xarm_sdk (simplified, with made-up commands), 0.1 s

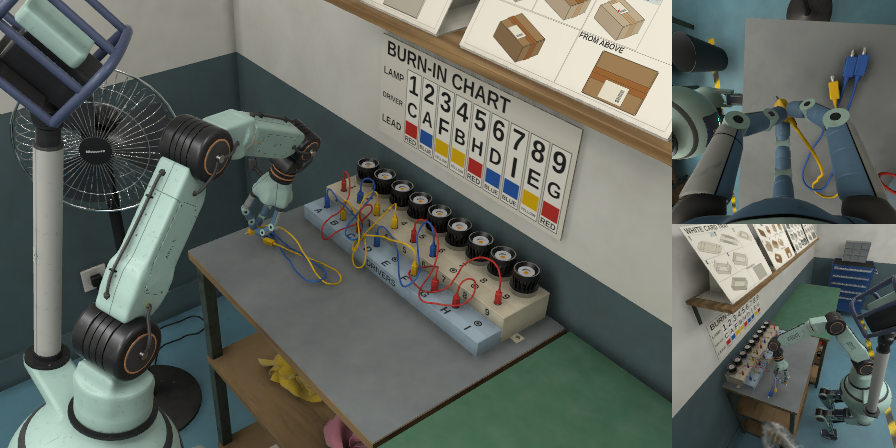R 409 240 93, -33 26 -91, 84 -36 -41, 5, tips 0 -5 144, 12 5 145, -12 5 145. Base. Camera -354 -1086 1161, 49 65 -57, 80 -60 0
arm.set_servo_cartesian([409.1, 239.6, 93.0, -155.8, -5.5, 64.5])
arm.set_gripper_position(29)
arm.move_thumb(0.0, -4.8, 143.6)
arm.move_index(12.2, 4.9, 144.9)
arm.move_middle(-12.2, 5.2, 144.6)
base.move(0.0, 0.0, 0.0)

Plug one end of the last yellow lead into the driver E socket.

arm.set_servo_cartesian([410.6, 227.5, 129.5, -163.9, -7.1, 69.9])
arm.set_gripper_position(7)
arm.move_thumb(0.0, 3.7, 138.6)
arm.move_index(-11.3, -3.6, 129.9)
arm.move_middle(10.3, -2.8, 130.6)
base.move(0.1, 0.0, 0.0)
